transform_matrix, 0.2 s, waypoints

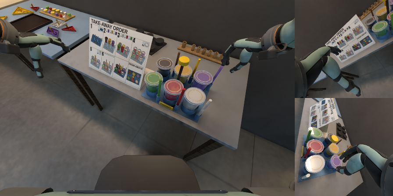R 418 -273 311, 0 0 -100, 97 25 0, 22, tips 12 22 104, 21 56 106, 5 57 105. L 416 293 326, 0 -1 -100, -97 24 0, 81, tips 13 24 95, 18 -102 96, 3 -103 97. Base. Head 0 52. Camera 108 0 584, 56 0 -83, 0 -100 0
right matrix: -0.252 0.968 0.002 0.418 0.968 0.252 0.002 -0.273 0.001 0.002 -1.000 0.311; gripper: 0.022; thumb: 0.012 0.022 0.104; index: 0.021 0.056 0.106; middle: 0.005 0.057 0.105
left matrix: -0.242 -0.970 0.002 0.416 -0.970 0.242 -0.006 0.293 0.005 -0.003 -1.000 0.326; gripper: 0.081; thumb: 0.013 0.024 0.095; index: 0.018 -0.102 0.096; middle: 0.003 -0.103 0.097
base: 0.000 0.000 0.000
head: 0.000 0.900

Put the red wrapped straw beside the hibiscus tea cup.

right matrix: -0.258 0.966 0.002 0.419 0.966 0.258 -0.002 -0.291 -0.002 0.001 -1.000 0.327; gripper: 0.023; thumb: 0.012 0.021 0.104; middle: 0.005 0.056 0.105
left matrix: -0.242 -0.970 0.002 0.417 -0.970 0.242 -0.004 0.294 0.004 -0.003 -1.000 0.325
base: -0.001 0.000 0.001
